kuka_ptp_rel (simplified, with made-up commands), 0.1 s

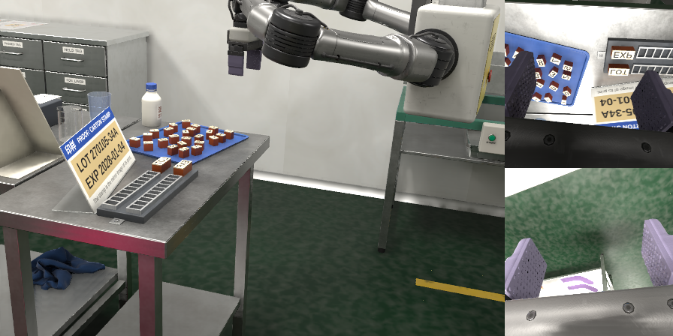R joints 102 27 -89 88 100 -96 62, 561 -109 301, 0 0 -100, 0 -100 0, 94. L joints 105 56 -91 110 102 -98 54, 479 287 298, 0 0 -100, 0 100 0, 94. Torso joints 337. Base. Camera -157 1637 572, 38 -86 -35, -91 -42 5

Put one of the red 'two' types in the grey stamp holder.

SET_base({forward 3.6, left 0.3, turn_left -3.10})
